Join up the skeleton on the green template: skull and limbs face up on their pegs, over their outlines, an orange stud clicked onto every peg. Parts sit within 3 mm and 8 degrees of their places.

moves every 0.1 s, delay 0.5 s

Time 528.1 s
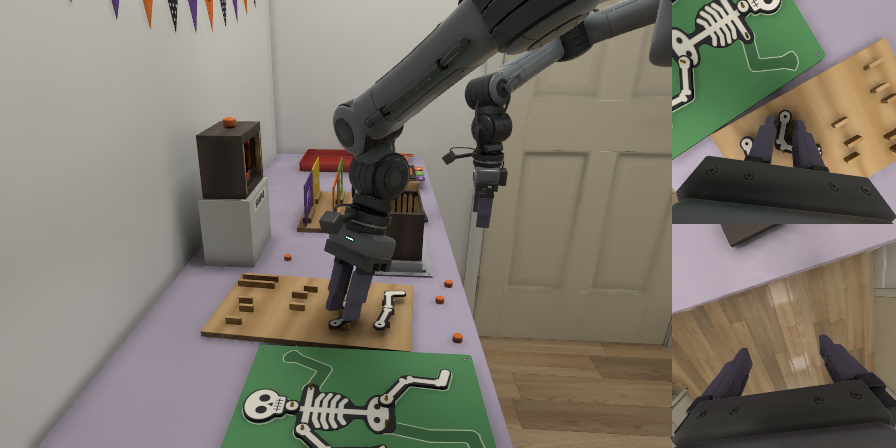C521 R586602524499600499519501598094e639501564 L501596410475594478434500575027e543486370

L500500500500500500473
hold
hold
hold
hold
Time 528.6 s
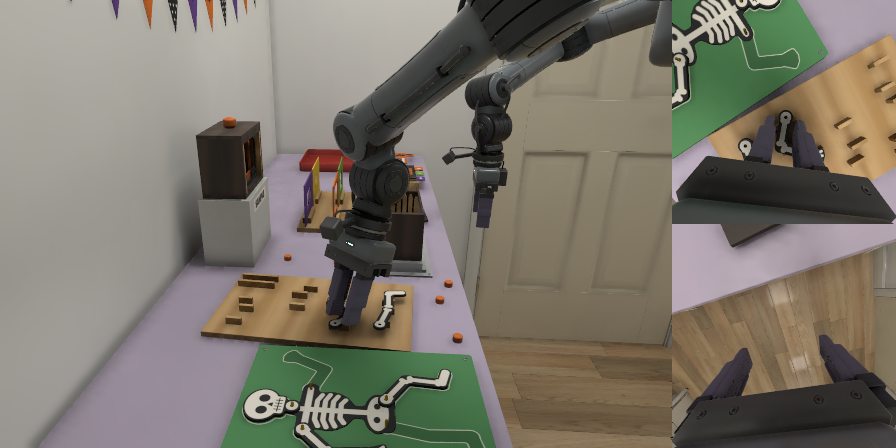C521 R586602524499600499519501598094e639501564 L501598410475594478434500575027e543488371

hold
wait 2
L500496500
L499491499
L497486494500498500500
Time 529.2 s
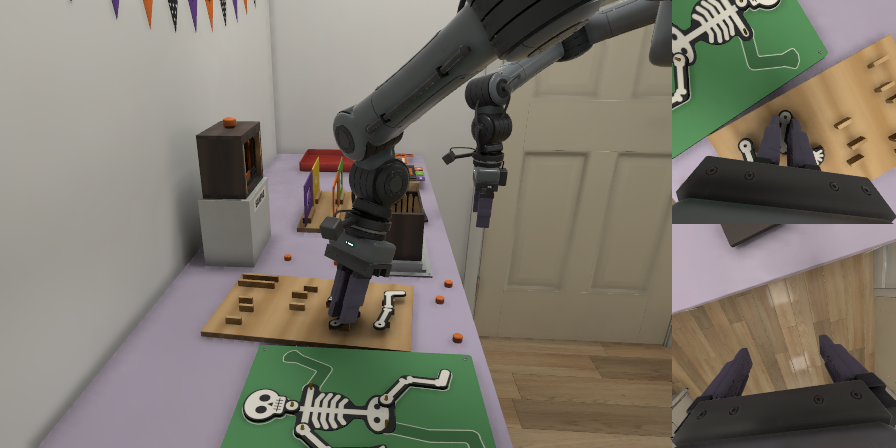C521 R586602524499600499519501598094e639501564 L501598410475594478434500575015e543488371

L496483485500494500500
L492487471500488500500
L488494457500483500500
L486500450500481500500
L486503451500481500500
L489508461500484500500
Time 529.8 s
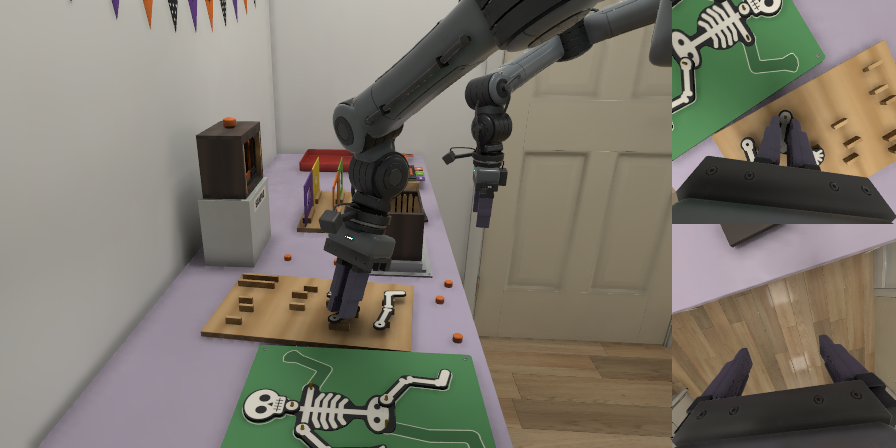C521 R586602524499600499519501598094e639501564 L500594409475594477433500574015e543485370

L493512473500489500500
L497512486500494500500
L499508495
L500504500
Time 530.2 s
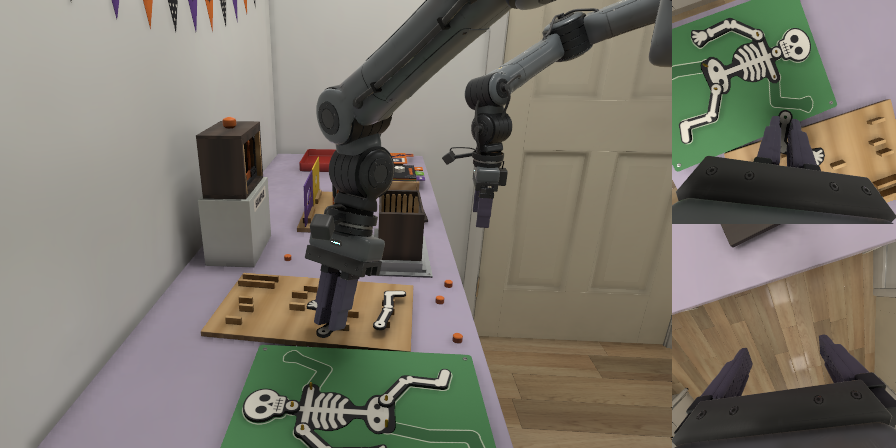C521 R586602524499600499519501598094e639501564 L496591392480594472418500557015e543476368

hold
hold
L500500500
hold
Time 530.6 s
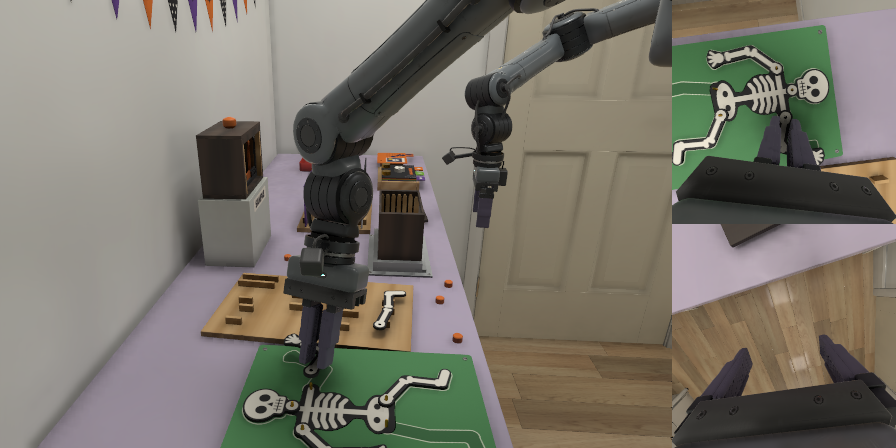C521 R586602524499600499519501598094e639501564 L492595379486594470409500542015e543478368

hold
L500502500
L500505500
L500508501
L500509501
L500507500
L500505499
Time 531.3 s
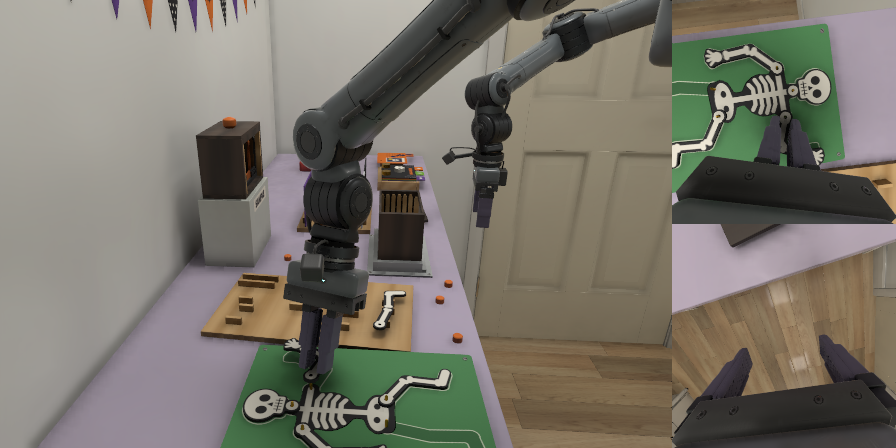C521 R586602524499600499519501598094e639501564 L492597379486594469409500541015e543479368

hold
hold
hold
L500500500500500500510
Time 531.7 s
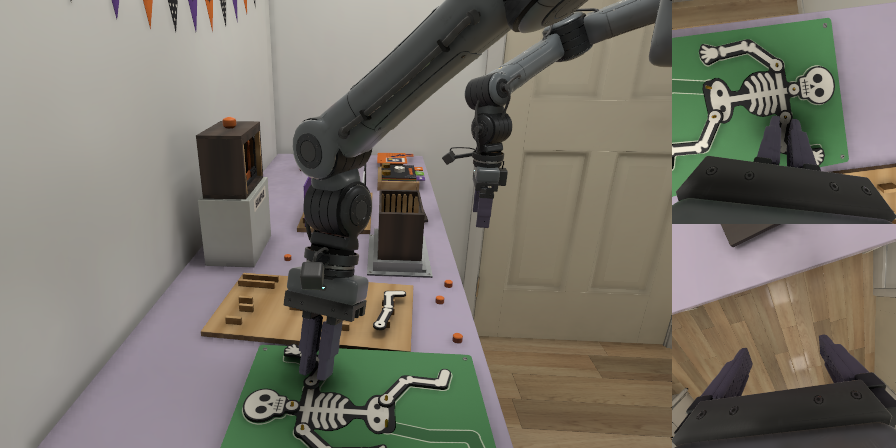C521 R586602524499600499519501598094e639501564 L492599379486594469409500541015e543482369

hold
hold
hold
hold
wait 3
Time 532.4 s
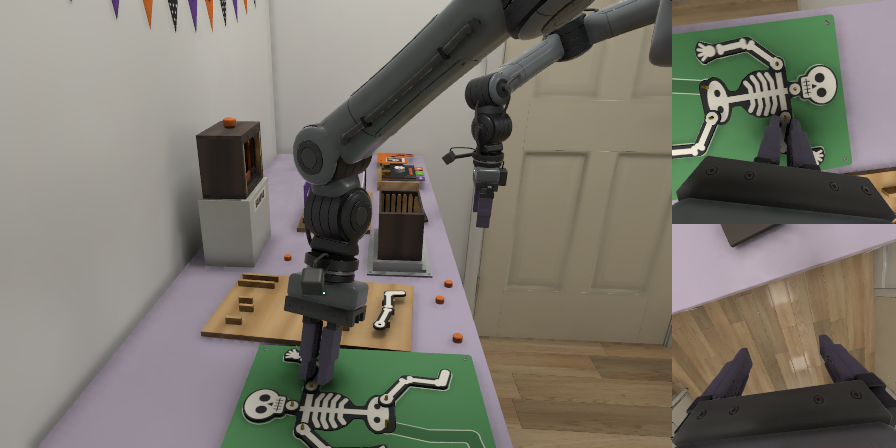C521 R586602524499600499519501598094e639501564 L492601379486594469409500541015e543483369

L500495500
L501489501
L504480506
L511475515500499500503
L523480530
L534489543500498499500
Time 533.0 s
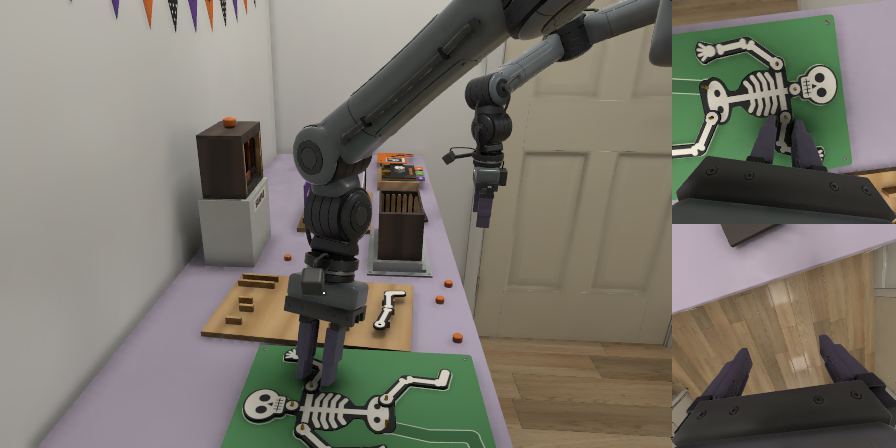C521 R586602524499600499519501598094e639501564 L492601379486594469409500541025e543483369

L540497550501497499500
L539501551501497499500
L532503541
L522505528500499500500
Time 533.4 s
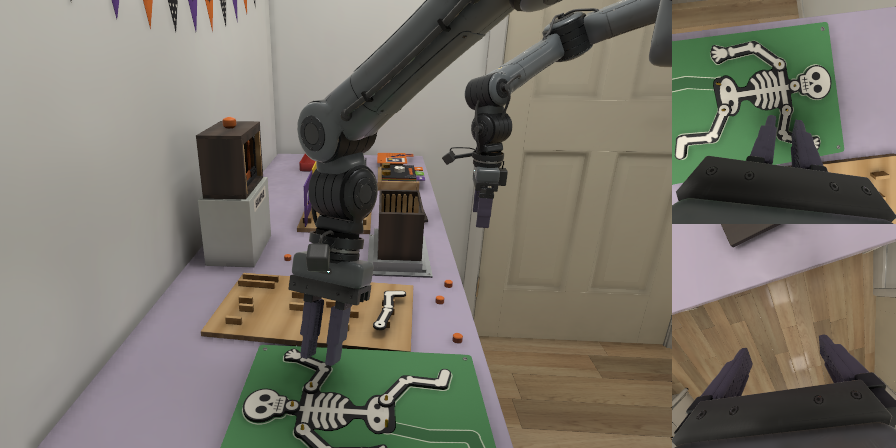C521 R586602524499600499519501598094e639501564 L494594381486594469409500541025e543476368

L511505514500499500500
L503504505
L500502500
L500501499
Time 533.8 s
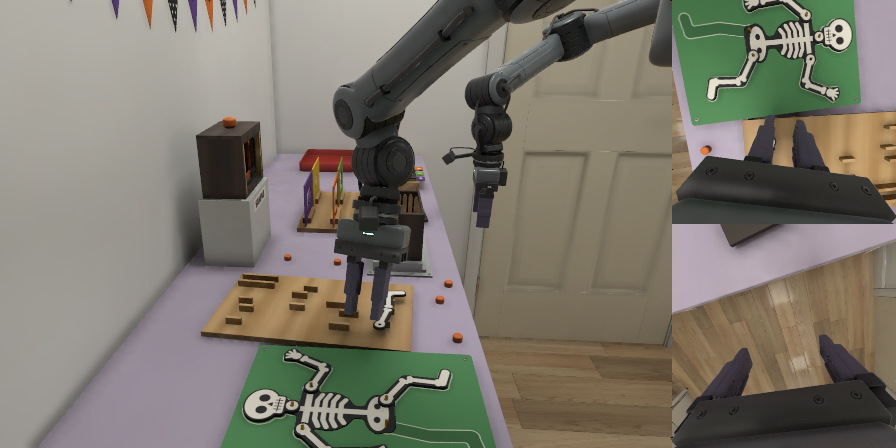C521 R586602524499600499519501598094e639501564 L511590403488594470407500538028e543482369

hold
hold
hold
L500506500
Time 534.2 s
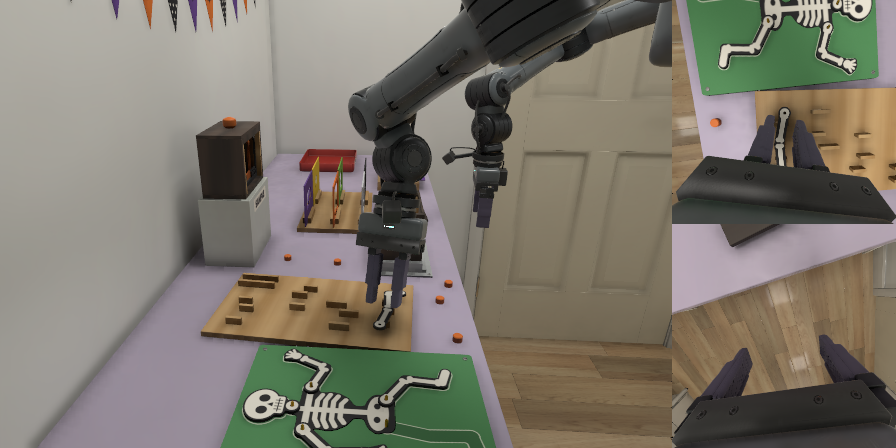C521 R586602524499600499519501598094e639501564 L517592411488595470407500537028e542489372

L500511500
L501512500
L500510500
L500507500
hold
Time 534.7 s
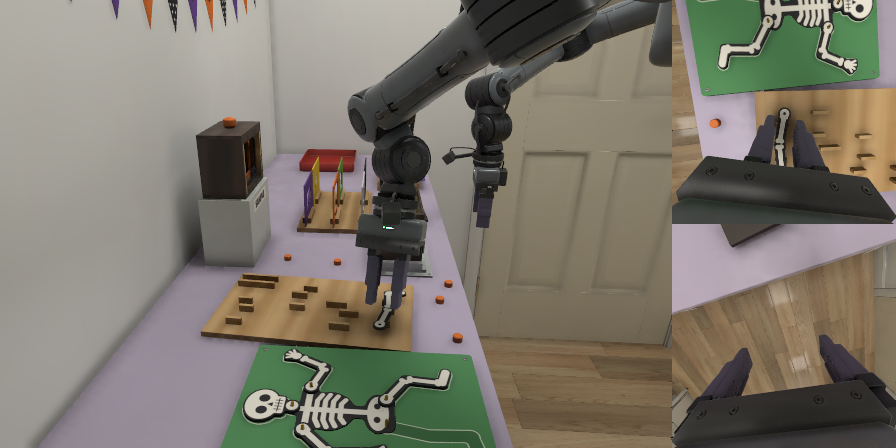C521 R586602524499600499519501598094e639501564 L516593410488595470407500537028e542489372

L500501500
L500500500500500500472
L500500500
hold
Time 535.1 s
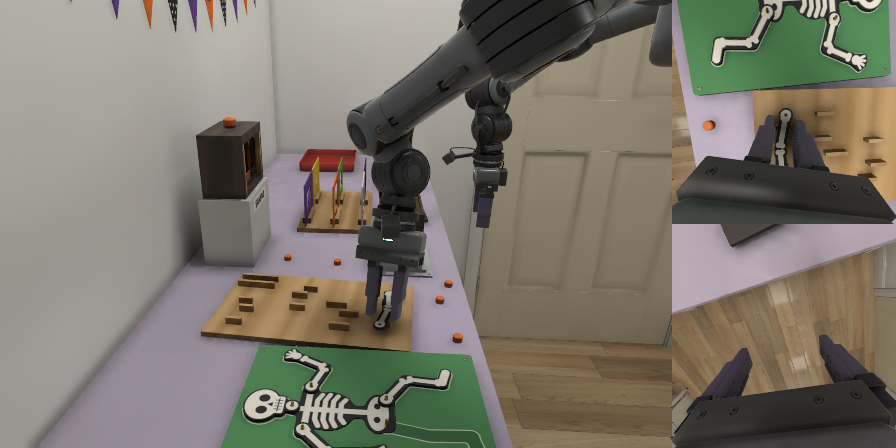C521 R586602524499600499519501598094e639501564 L517597410488595470407500537028e543493372

hold
hold
hold
hold
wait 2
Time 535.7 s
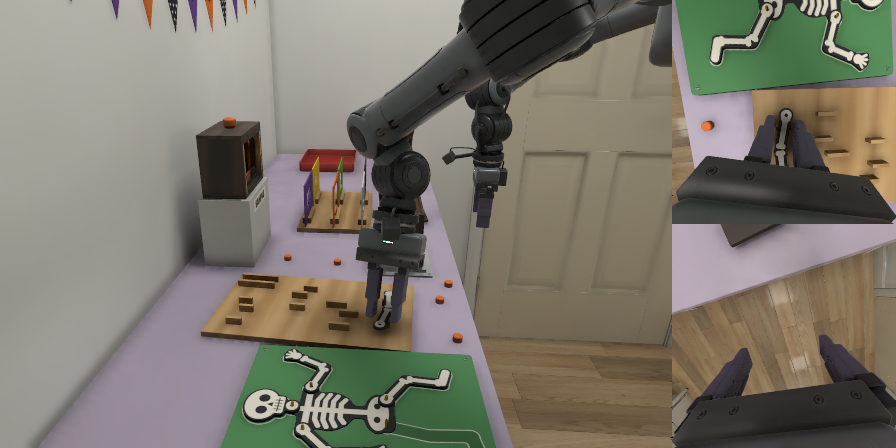C521 R586602524499600499519501598094e639501564 L517598410488594470407500537028e543493373

hold
L500496500
L500491499500501500500
L499484494500505500500
L499480486500511500500
L499484472500522500500
L500493460500533500500
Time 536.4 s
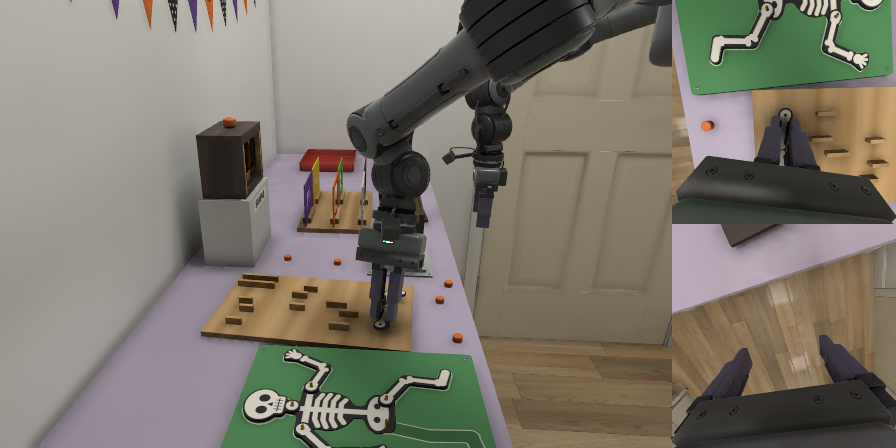C521 R586602524499600499519501598094e639501564 L517598410488595470407500537015e543493373

L501498454501538499500
L500499453501539499500
L500499452501540500500
L500499450501542500500
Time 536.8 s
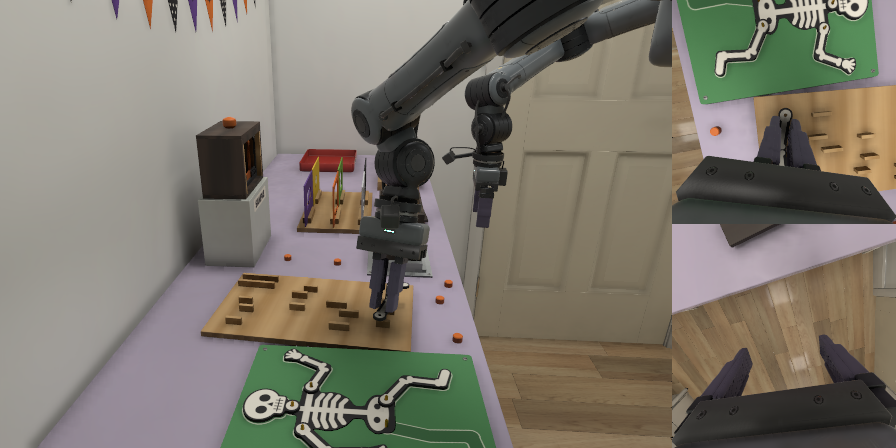C521 R586602524499600499519501598094e639501564 L516592408485594471410500544015e543484370

L500501449501543501500
L501503450500542501500
L502509460500534501500
L502515472500524500500
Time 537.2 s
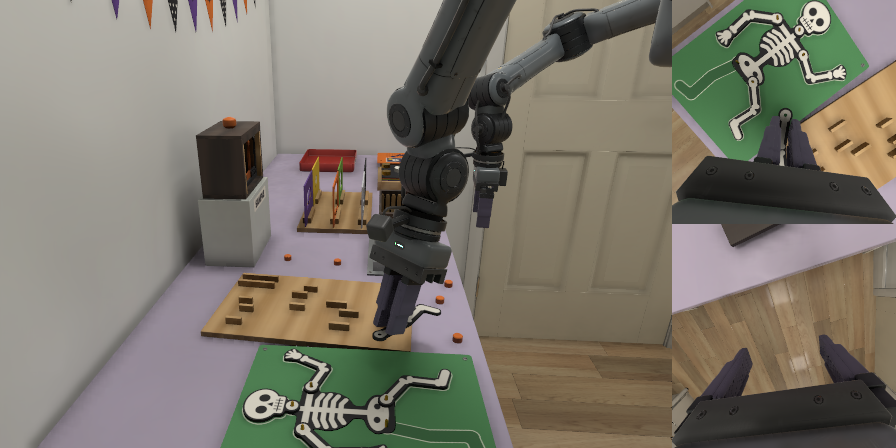C521 R586602524499600499519501598094e639501564 L517590391475595480440501580015e544456369

L501515485500513500500
L500510494500505500500
L500506499
hold
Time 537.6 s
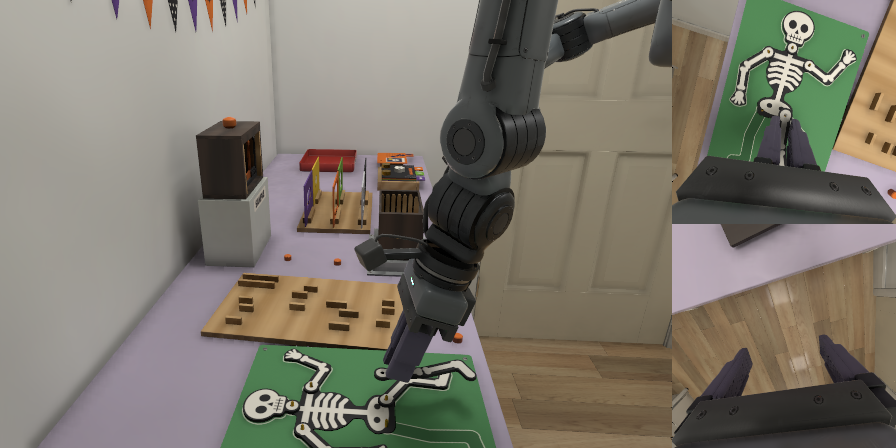C521 R586602524499600499519501598094e639501564 L517590367468595502506500600015e544449371

hold
L499500500
hold
hold
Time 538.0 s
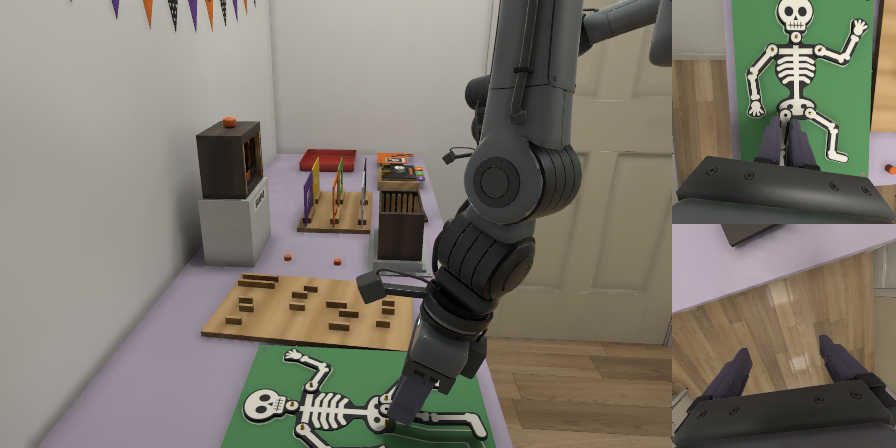C521 R586602524499600499519501598094e639501564 L517596359469595510529500596015e544456369

L500502500
L500504500500501501500
L500507500
L501509500
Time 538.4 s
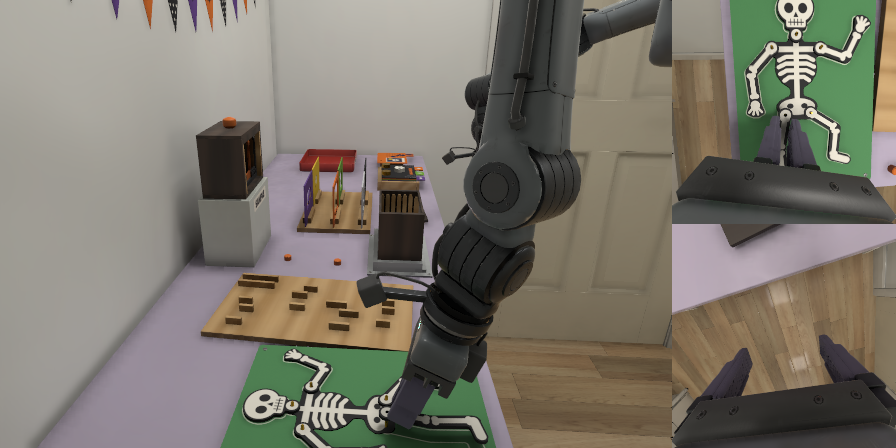C521 R586602524499600499519501598094e639501564 L517597359469595509529500596015e544457369

L500508500
L499505500
hold
hold
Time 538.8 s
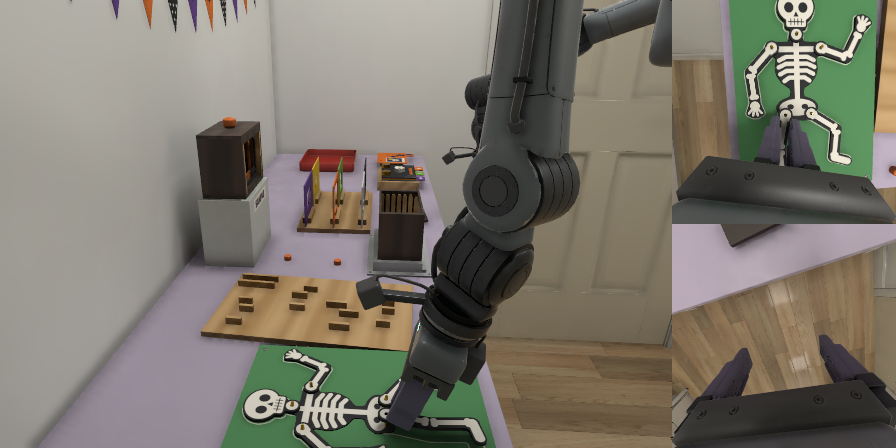C521 R586602524499600499519501598094e639501564 L517597359469594510530500595015e544458368

L500500500
hold
L500500500500500500510
hold
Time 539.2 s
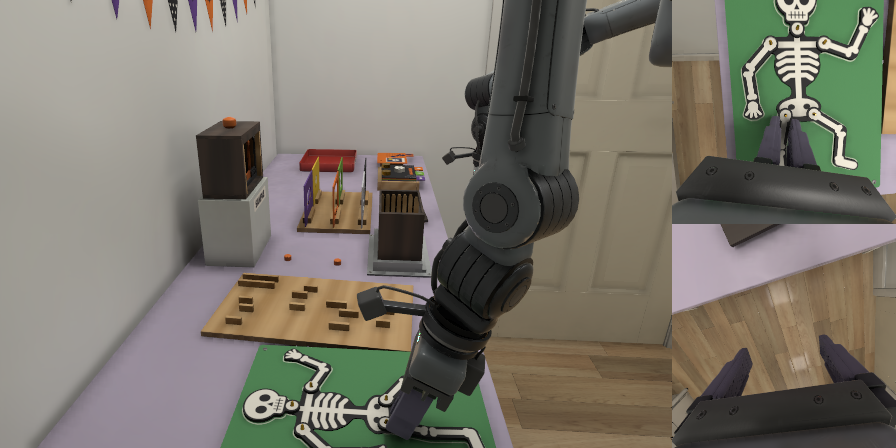C521 R586602524499600499519501598094e639501564 L517600359468594510530500595015e544461367

hold
hold
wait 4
L500495500
L501489501
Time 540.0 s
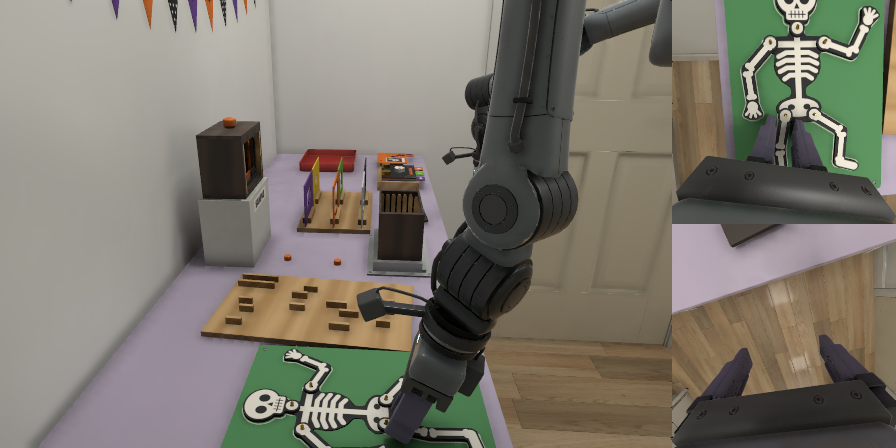C521 R586602524499600499519501598094e639501564 L517601359468594510530500595025e544461367

L504480506500498500500
L508474515500494499504
L517479532500488499500
L525488547500483500500
L531496555500481499500
L532500557500480499500
